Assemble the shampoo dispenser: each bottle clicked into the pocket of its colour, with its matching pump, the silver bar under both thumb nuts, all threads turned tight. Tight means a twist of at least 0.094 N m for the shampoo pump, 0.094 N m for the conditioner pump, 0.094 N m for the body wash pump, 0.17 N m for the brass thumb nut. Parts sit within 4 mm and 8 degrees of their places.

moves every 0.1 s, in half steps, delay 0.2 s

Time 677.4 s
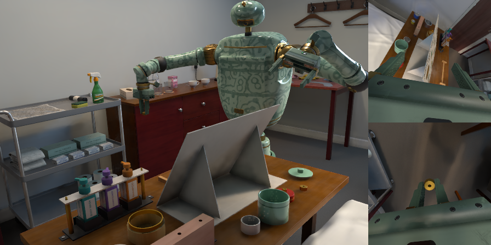C514 R447594657499600501579501439024e465537727 L582537521431553451431471566110e675548575

L534670431570444493500e442540482
L524670453567446489500e436534480
L518666477564448482500e433528479
L513654494558452477500
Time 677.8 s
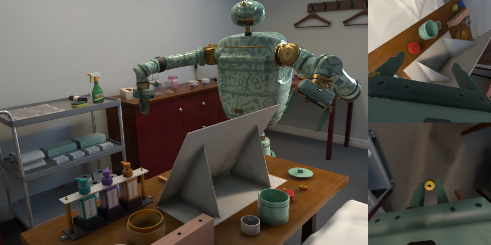C514 R447594657499600501579501439024e465537727 L591573501452579462413450506110e664557572

L511632508549456474500
L510610516539462470500
L511584518531468469500
L512560516523474471500e450494486
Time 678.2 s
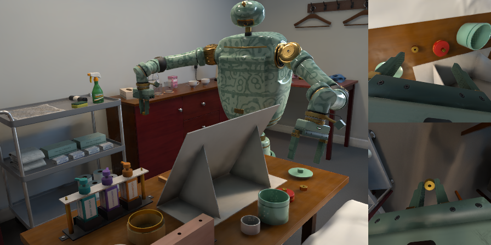C514 R447594657499600501579501439024e465537727 L594605500477596485413473459110e650562567

L510542514516480476500e463490488
L511524510509488483500
L505512505506494491500
hold
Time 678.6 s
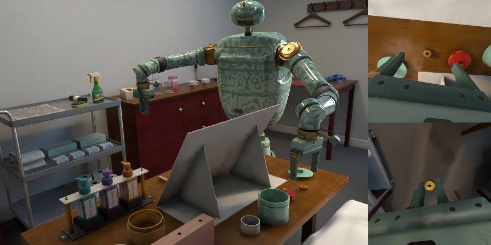C514 R447594657499600501579501439024e465537727 L596617503497600499419497442110e638561564

hold
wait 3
L502498502
hold
hold
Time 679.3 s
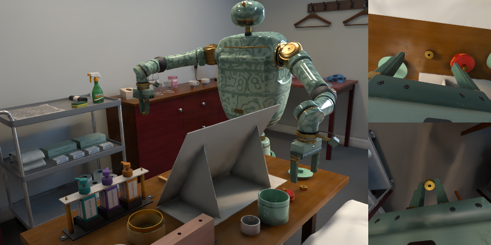C514 R447594657499600501579501439024e465537727 L597618503500600500420500440110e636561564

L500500500500500500460
L500506500498498500460
L500512502498498500460
L502520502498500500471
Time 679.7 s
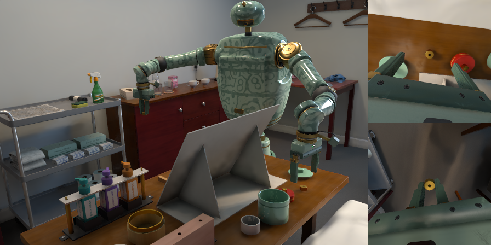C514 R447594657499600501579501439024e465537727 L597618503500600500420500440101e636561564

L502526500
L502534500
L500538500
L500532500
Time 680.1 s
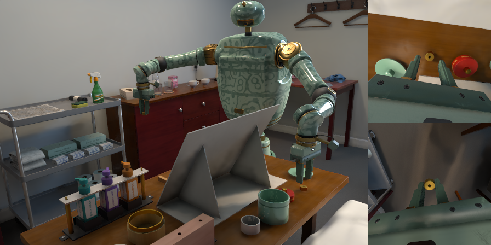C514 R447594657499600501579501439024e465537727 L597622503500600499420500440042e636563565

L500518500
L502508502
hold
L500498500
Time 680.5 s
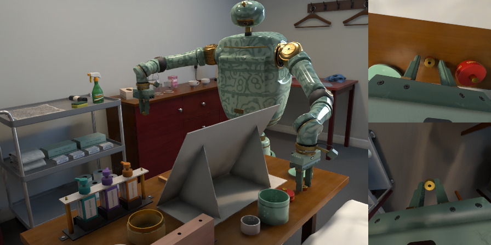C514 R447594657499600501579501439024e465537727 L597629503500600499420500440042e634565565

L500498500500498500478
hold
hold
hold
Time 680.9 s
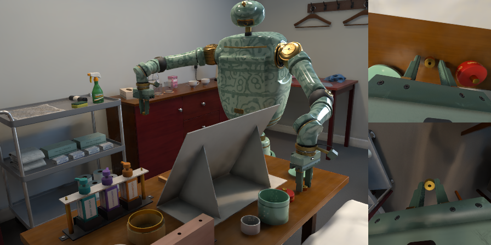C514 R447594657499600501579501439024e465537727 L597629504500600499420500440029e634565565

hold
L500498500500500500495
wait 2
L500488500
L502474500
L510452504
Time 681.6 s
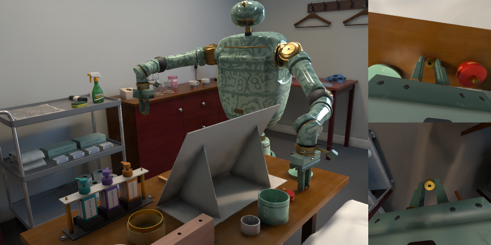C514 R447594657499600501579501439024e465537727 L597629503501600499421500439023e634565565

L519434507
L543436511
L562446516500502500500
L564458519
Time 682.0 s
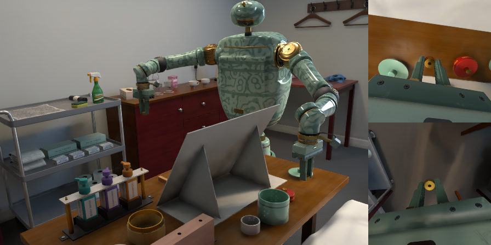C514 R447594657499600501579501439024e465537727 L598620504500600498421499439023e639563565

L554468517
L535480510
L521486506
hold
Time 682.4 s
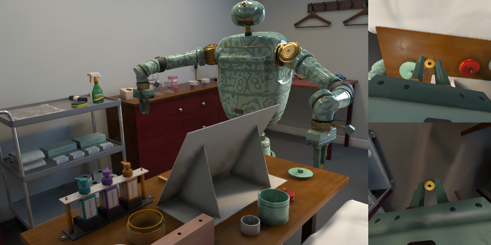C514 R447594657499600501579501439024e465537727 L611611507500600498420499440023e654558567

hold
hold
B500499501
L502498500 B502493505
B506481512
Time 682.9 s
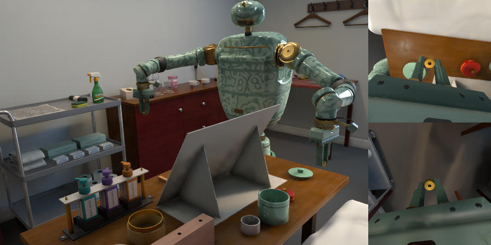C514 R447594657499600501579501439024e465537727 L613609508500600499420500440023e656556567

B511466521
B515455528
B517448532
B518444535
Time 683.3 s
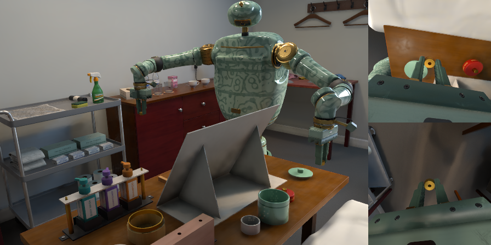C514 R442594655499600501581502441024e456537726 L613609512500600499422499437023e653556573

B518444536
B517449533
B515456527
B511466521
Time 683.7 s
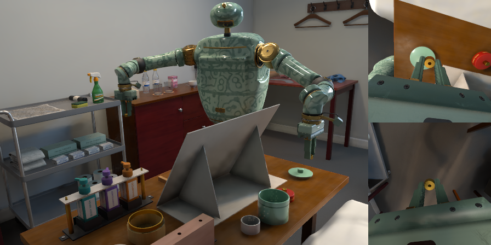C514 R423594651499600501587501450024e430537723 L608609526501600499429499429023e643556590

L502500500 B506479513
hold
B502499502
B503499503
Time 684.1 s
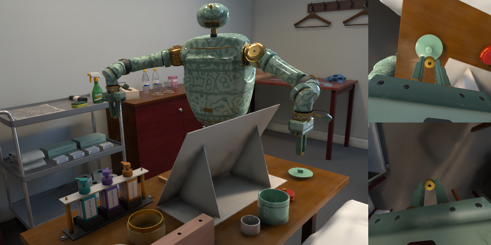C514 R411594646499600501590501456024e414537719 L604609534501600499434500425023e635556601

B504496505
B506494506
B508493508
B509492510
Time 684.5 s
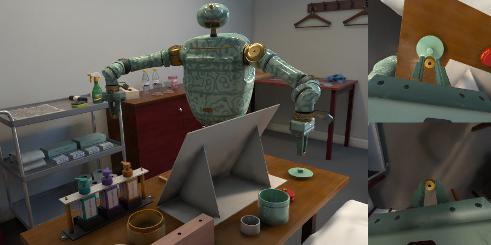C514 R411594644499600501590501457024e413537717 L605609534501600499435500424023e634556601

B511490512
B512489514
B514488515
B515486517
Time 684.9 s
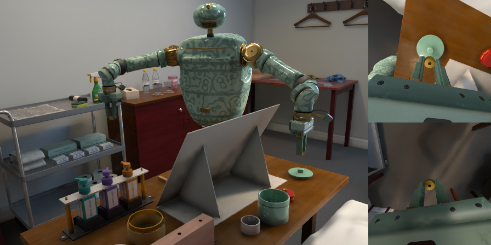C514 R407594639499600501591501459024e407537712 L605609534501600499437500422023e632556602

B517485518
B518484520
B520482521
B521481523
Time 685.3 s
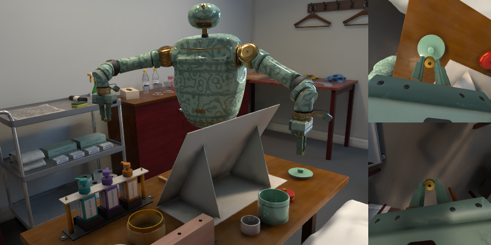C514 R402594630499600501593501464024e399537702 L605609535501600499441500419023e629556604

B522481524
B523480525
B524479526
B525478527
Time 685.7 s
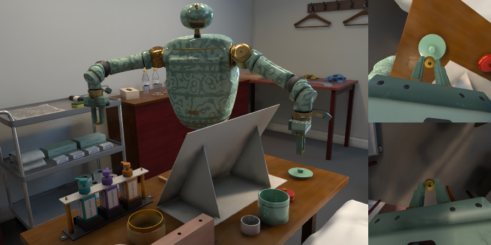C514 R396594616499600500596501470024e388537688 L604609536501600499447500415023e624556606

B526477527
B526477528
B527477529
B528476530
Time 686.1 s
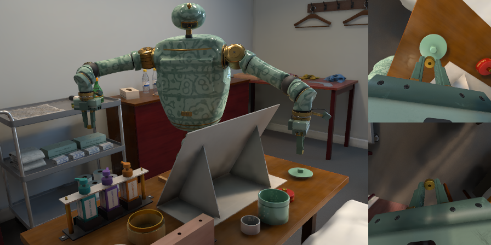C514 R390594600499600500598501478024e376537671 L604609537501600499454499411023e618556608

B528475531
B529474532
B529475531
B529475531
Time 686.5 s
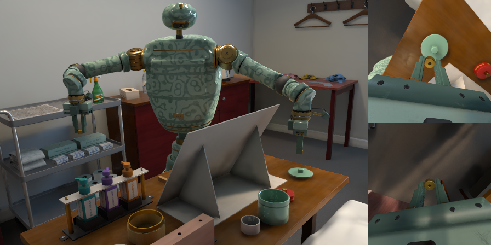C514 R385594581499600500599501487024e365537651 L604609538501600499462500408023e611556610

B529474532
B529474532
B529475531
B529475531
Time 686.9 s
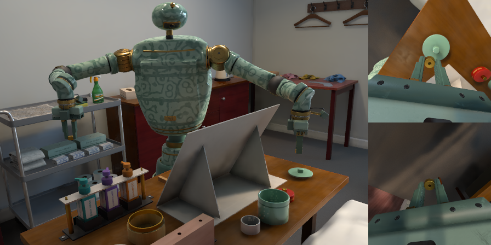C514 R382594564499600500600501496024e355537628 L604609539501600499470499405023e604556612

B529475531
B528475530
B528475530
B527477529
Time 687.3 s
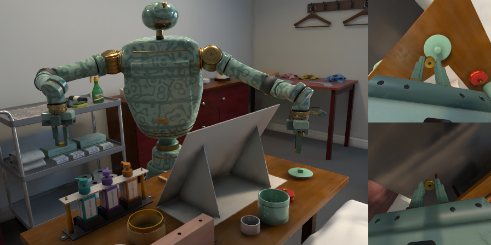C514 R380594541499600500600501506024e347537606 L604609540501600499480500402023e597556612

B527477529
B526478528
B525478527
B523479525
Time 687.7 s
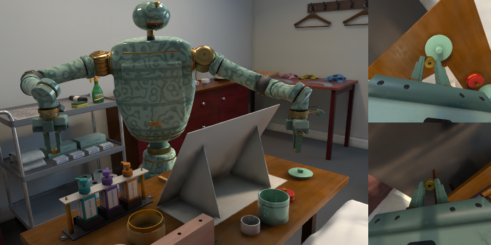C514 R381594522499600500599501515024e342537583 L603609541501600499489499401023e590556612

B522480525
B521481523
B521482522
B520483521
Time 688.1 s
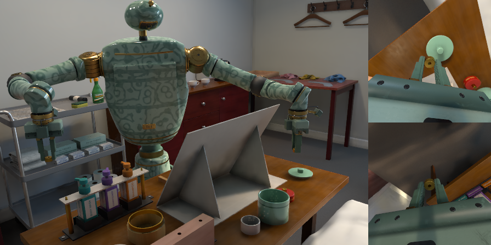C514 R382594505499600500597501523024e339537563 L603609541501600499497500400023e584556612

B517484519
B516485518
B515487516
B513488514
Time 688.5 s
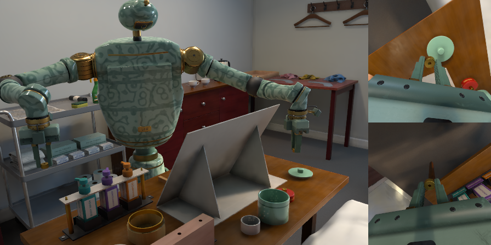C514 R384594493499600500596501528024e337537547 L602609542501600500502500400023e579556611

B512489513
B510491511
B509493510
B507494508
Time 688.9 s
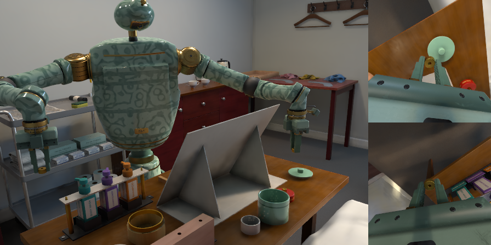C514 R386594483499600500594501533024e337537535 L602609542501600500507500400023e575556610

B505495506
B503496504
B502498502
hold
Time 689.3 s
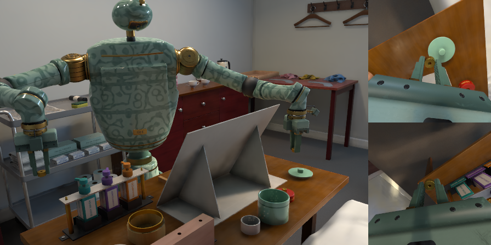C514 R388594477499600500593501536024e337537529 L602609542501600500510500401023e574556610

hold
hold
hold
hold
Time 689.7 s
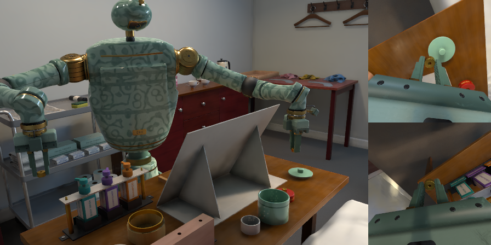C514 R388594477499600500593501536024e337537528 L602609542501600500510500401023e573556610

hold
R502498498500490500500 L499486506500496500500
R505498495500476500500 L496468512500490500500
R512496490500454500500 L493442521500480500500
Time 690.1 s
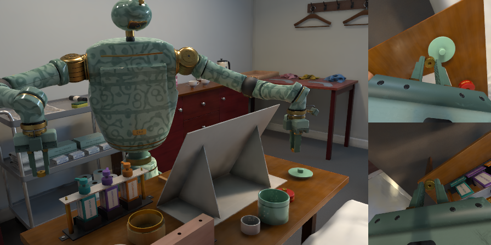C514 R388594477499600500593501537024e337537528 L602609543501600500511500401023e573556610

R517494484500434500500 L489420529500472502500
R519494481500422500500 L488406535500468502500
R521496481500416502500 L488398537500466502500
R522496479500414502500 L486396538500466502500
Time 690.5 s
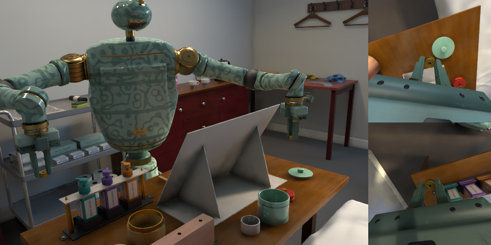C514 R391593474499600500572501570024e340538526 L600595547502600499527499404023e577549615

R522494479500412500500 L482396536500462502500
R520494479500412500500 L463406526502456502500
R522494479500412500500 L442420511502452502500
R522496479500412500500 L421452489500452502500
